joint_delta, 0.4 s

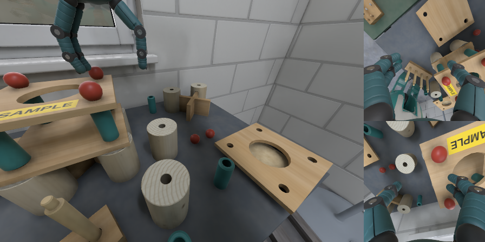R joints 91 59 -65 105 96 -95 11, 451 -157 263, 0 0 -100, 56 83 0, 94, tips 0 -56 145, 12 55 147, -12 54 147. L joints 110 60 -89 90 -72 85 -3, 512 181 296, 0 0 -100, 58 -81 1, 96, tips 0 57 146, 12 -56 147, -12 -55 147. Torso joints 473. Base. Head -46 34. Camera 170 -64 303, 58 -59 -57, -72 -70 0

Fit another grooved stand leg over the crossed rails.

R500498499496500500498501t500500500i500499500m500500500 L499499500497500500498500t500500500i500500500m500499500 B477513410
